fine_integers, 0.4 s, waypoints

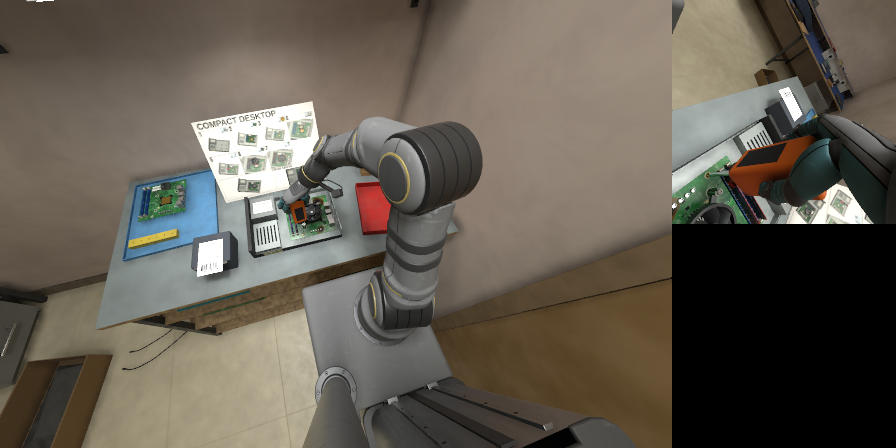R 404 149 187, 18 2 -98, -17 99 -1, 36, tips 12 13 104, 18 62 105, 3 62 105. Base. Camera 3 140 744, 49 -14 -86, -28 -96 0
40361,14892,18732,-2525,29442,104,3605,1222,1347,10422,1768,6197,10469,312,6226,10483,0,0,0

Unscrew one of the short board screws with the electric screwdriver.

40395,14925,18825,-2545,29483,72,2160,1510,4137,9675,1728,4513,10028,349,5346,10268,21,-7,-1
